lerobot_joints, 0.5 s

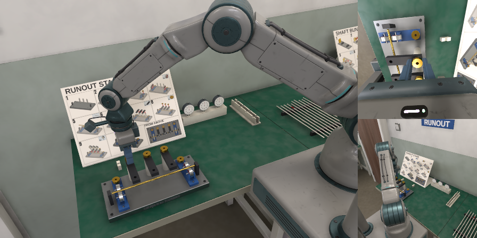R joints -58 52 -5 77 5 51 142, 413 507 119, 0 0 -100, 100 1 0, 24. Torso joints 557. Base. Camera -245 561 668, 79 -28 -55, -37 -93 -6
{"j1.pos": -58.0, "j2.pos": 51.8, "j3.pos": -4.7, "j4.pos": 77.1, "j5.pos": 4.5, "j6.pos": 51.3, "j7.pos": 141.6, "grip.pos": 22, "t1.pos": 556.6, "forward.pos": 0.0, "left.pos": 0.0, "turn_left.pos": 0.0}

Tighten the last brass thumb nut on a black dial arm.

{"j1.pos": -58.0, "j2.pos": 51.8, "j3.pos": -4.7, "j4.pos": 77.1, "j5.pos": 4.5, "j6.pos": 51.3, "j7.pos": 141.6, "grip.pos": 36, "t1.pos": 556.6, "forward.pos": 0.0, "left.pos": 0.0, "turn_left.pos": 0.0}
